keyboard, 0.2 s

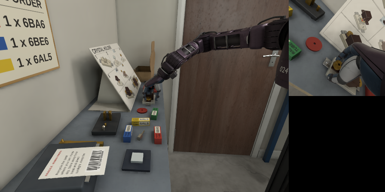R 32 279 666, -1 100 1, -100 -1 9, 22, tips 12 17 104, 12 68 105, 5 36 62, -9 34 55, -18 33 50. Base. Camera 310, 0 37 93, 100 0 0

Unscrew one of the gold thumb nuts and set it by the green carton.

> a12 s7 x4 index 0 -2 0
